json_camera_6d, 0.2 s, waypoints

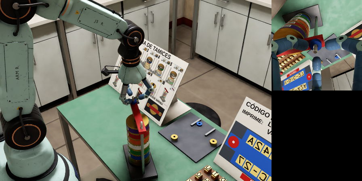R -8 30 1081, 5 81 59, 55 -51 66, 34, tips 0 -25 132, 22 12 132, -22 12 132. Base. Camera 922, -4 -80 -59
{"arm": {"position": [-0.008, 0.030, 1.081], "rotation": [-0.833, -0.291, 0.470, 0.551, -0.511, 0.660], "gripper": 0.034, "thumb": [0.000, -0.025, 0.132], "index": [0.022, 0.012, 0.132], "middle": [-0.022, 0.012, 0.132]}, "base": [0.000, 0.000, 0.000]}

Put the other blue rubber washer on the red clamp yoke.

{"arm": {"position": [0.010, 0.013, 1.071], "rotation": [-0.838, -0.287, 0.464, 0.543, -0.514, 0.664], "gripper": 0.034, "thumb": [0.000, -0.025, 0.132], "index": [0.021, 0.012, 0.132], "middle": [-0.022, 0.012, 0.132]}, "base": [0.000, 0.000, 0.000]}
